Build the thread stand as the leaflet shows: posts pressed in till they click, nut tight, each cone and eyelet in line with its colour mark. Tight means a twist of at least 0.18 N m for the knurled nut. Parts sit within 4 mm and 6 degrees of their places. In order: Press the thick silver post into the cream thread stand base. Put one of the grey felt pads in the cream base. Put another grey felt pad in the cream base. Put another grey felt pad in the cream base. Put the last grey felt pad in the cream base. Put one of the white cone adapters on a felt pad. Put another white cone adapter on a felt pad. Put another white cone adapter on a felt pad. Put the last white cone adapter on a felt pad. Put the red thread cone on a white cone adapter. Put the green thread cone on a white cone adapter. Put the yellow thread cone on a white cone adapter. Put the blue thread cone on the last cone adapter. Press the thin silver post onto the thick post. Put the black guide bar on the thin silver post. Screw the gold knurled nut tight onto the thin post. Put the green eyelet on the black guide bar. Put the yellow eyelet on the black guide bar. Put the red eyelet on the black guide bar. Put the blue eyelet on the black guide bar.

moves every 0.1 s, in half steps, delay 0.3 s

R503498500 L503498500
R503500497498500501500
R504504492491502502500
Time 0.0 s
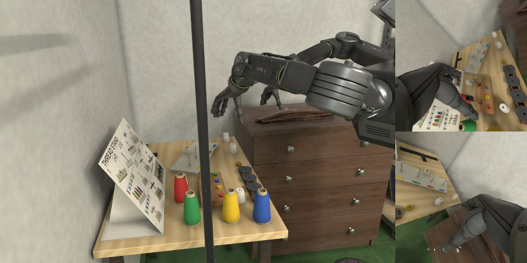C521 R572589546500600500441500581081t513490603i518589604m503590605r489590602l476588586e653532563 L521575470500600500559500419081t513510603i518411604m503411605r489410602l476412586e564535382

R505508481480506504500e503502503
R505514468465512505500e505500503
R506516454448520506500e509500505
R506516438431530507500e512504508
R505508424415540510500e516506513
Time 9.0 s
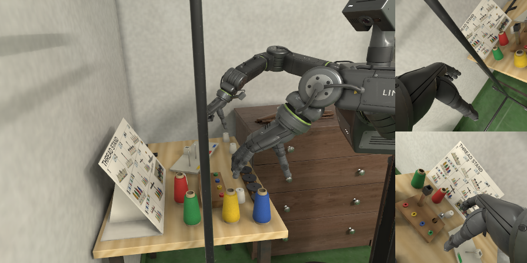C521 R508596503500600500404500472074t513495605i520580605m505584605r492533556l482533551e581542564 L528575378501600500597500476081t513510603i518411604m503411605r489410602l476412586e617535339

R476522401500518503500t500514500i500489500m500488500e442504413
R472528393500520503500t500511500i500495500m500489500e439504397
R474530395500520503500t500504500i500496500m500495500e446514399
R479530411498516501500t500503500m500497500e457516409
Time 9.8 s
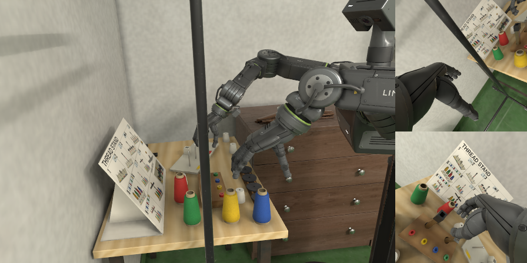C521 R500603475500600500401500489031t513517605i520560606m505561605r492533555l482533550e566544539 L528575378501600500597500477081t513510603i518411604m503410605r489410602l476412586e617535339

R500502497l500500501
R503498500500500500500i500502500
R503498500m500501500
hold
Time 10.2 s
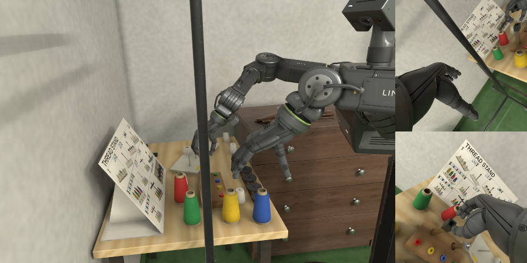C521 R499606471500600500400500491027t513520604i520559605m505559605r492534555l483533550e564546535 L528575378501600500597500477081t513510603i518411604m503410605r489410602l476412586e617535339

hold
hold
R503516500
R503534500
R503546500
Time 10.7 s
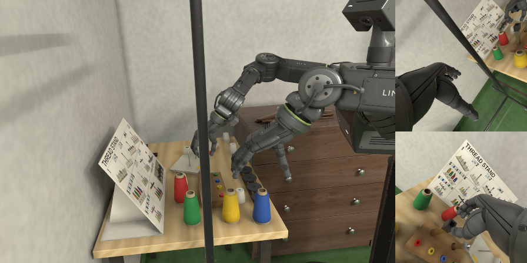C521 R499606471500600500400500491029t513518604i520560605m505560605r492534556l482533550e564546535 L528575378501600500597500477081t513510603i518411604m503410605r489410602l476412586e617535339

R503546500500502500500
R503532500
hold
hold
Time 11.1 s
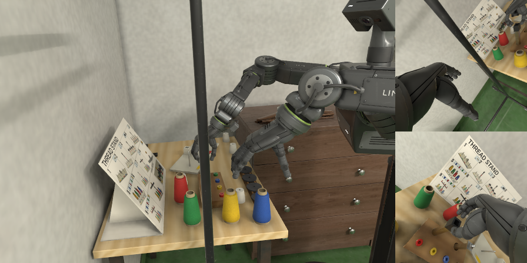C521 R499613470500600500400500491029t513518604i520560605m505560605r492534556l482533550e564550534 L528575378501600500597500477081t513510603i518411604m503410605r489410602l476412586e617535339

hold
hold
R503498503t500505500i500496500m500495500
hold
Ri500496500m500495500
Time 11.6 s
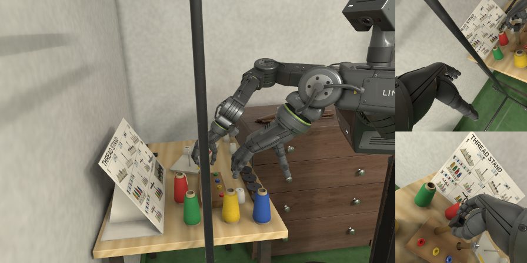C521 R499615470500600500400500492029t513518604i520560605m505560605r492534556l482533550e563551534 L528575378500600500597500477081t513510603i518411604m503410605r489410602l476412586e617535339

Rt500504500i500496500m500495500
Rt500504500i500496500m500495500
Rt500499500i500496500m500500499
Rt500504499i500499500m500498499
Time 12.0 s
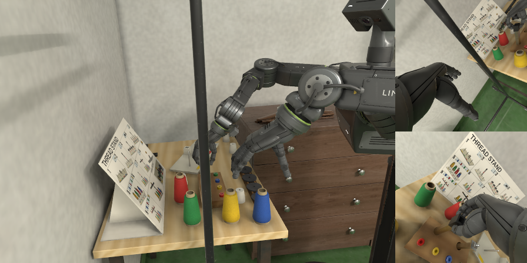C521 R499615471500600500400500492020t513523604i520556605m505555605r492534556l482533550e563551534 L528575378501600500597500476081t513510603i518411604m503410605r489410602l476412586e617535339

Rt501512497i500497499m500495498r500500498l500500499
R501492502t502519494i499494498m499491497l501500498
R501482502t502520493i499491497m499490496r500500497
R500460503i499490497l501500498
